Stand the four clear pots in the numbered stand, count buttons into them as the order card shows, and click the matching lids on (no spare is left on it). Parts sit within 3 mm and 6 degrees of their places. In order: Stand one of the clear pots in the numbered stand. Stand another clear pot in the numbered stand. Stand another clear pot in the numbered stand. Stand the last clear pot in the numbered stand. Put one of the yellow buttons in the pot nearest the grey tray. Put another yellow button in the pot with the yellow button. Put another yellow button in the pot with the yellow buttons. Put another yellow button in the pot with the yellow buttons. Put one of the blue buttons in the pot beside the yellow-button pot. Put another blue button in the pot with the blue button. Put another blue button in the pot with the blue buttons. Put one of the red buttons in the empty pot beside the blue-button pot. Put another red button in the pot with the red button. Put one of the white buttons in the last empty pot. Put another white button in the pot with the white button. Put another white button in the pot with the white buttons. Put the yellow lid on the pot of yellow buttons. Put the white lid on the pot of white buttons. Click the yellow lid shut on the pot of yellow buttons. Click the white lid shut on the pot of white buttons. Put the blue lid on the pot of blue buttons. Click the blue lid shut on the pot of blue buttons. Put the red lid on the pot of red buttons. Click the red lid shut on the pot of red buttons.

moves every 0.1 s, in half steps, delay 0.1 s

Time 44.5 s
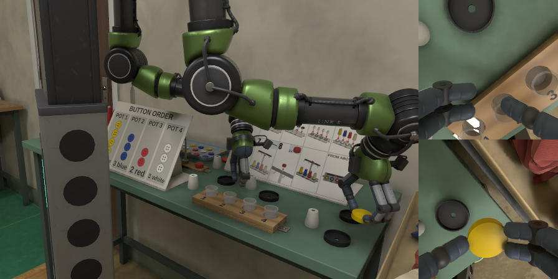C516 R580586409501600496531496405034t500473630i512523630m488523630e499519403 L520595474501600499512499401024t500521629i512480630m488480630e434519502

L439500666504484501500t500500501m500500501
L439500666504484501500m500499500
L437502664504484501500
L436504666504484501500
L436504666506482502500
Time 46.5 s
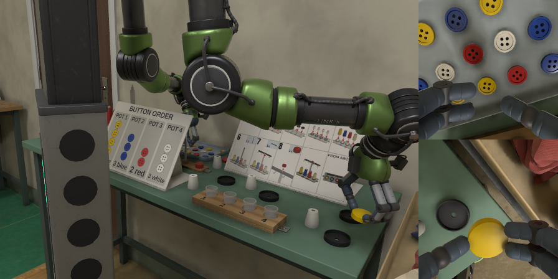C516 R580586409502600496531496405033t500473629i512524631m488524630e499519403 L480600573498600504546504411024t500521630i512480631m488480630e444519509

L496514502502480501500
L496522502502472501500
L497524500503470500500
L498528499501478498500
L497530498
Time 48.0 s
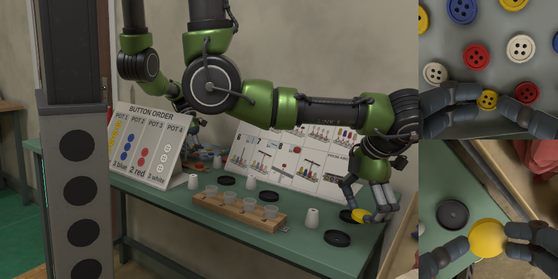C516 R580586409502600496531496405033t500473629i512524631m488524630e499519403 L480608574497600504561505421014t500516628i512486630m488484631e444519510

L497486498t500497499i500503499
L499478494t500497499
L509464479t500498499i500502499m500503499
L524450460
L542442426500502500500
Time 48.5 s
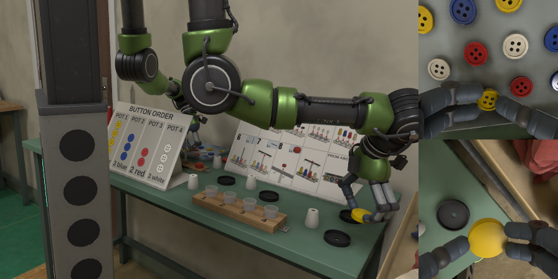C516 R580586409502600496531496405033t500473629i512524631m488524630e499519403 L481603571497600504561505421012t500515628i512487630m488484630e443519506

L560442397t500497498
L571454370500504503500t500496498
L578470355i500502499m500503499
L574484344500504500500
L564490337t500495498i500503499m500504498
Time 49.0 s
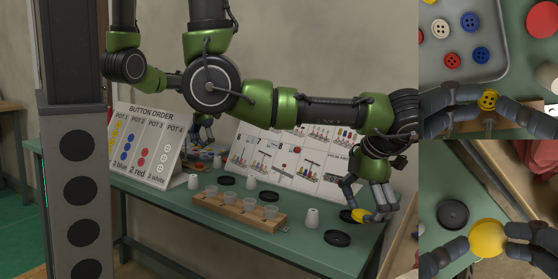C516 R580586409502600496531496405033t500473629i512524631m488524630e499519403 L496594546495600505559507420012t500515628i512487630m488484631e434518493

L551492331498502499500
L539492327498500499500
L527494326
L517496323500498497500
L507502323
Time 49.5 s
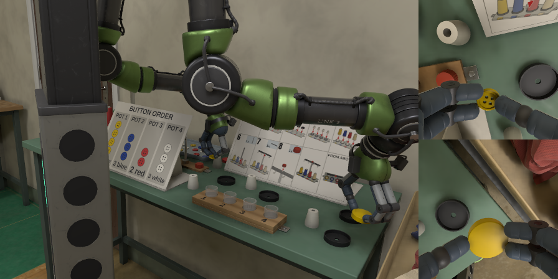C516 R580586409502600496531496405033t500473629i512524631m488524630e499519403 L504593511494600506559508420012t500515629i512487630m488484631e418516493

L500506325498496496500
L492516331
L486522342495496496500
L485526364495498496500
L484524391495498496500
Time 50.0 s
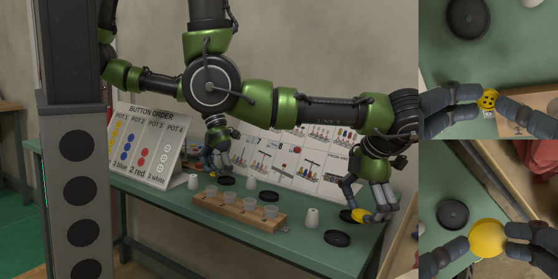C516 R580586409502600496531496405033t500473629i512524631m488524630e499519403 L503596478495600506561508421012t500515629i512487630m488484631e414515507

L490516429
hold
L497504485497500498500
hold
hold
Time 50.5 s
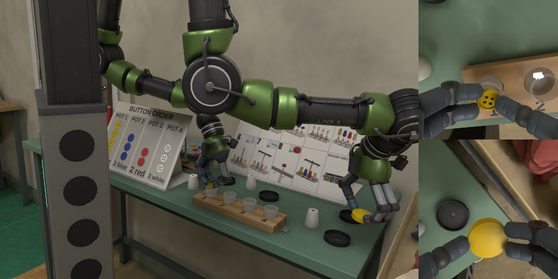C516 R580586409502600496531496405033t500473629i512524631m488524630e499519403 L502598469497600504561505421012t500515629i512487630m488484631e417515511

hold
L499500502
L500500503t500496498i500502500m500503499
L500502503t500499499i500501500m500501500
L499502502t500501500i500499500m500499500
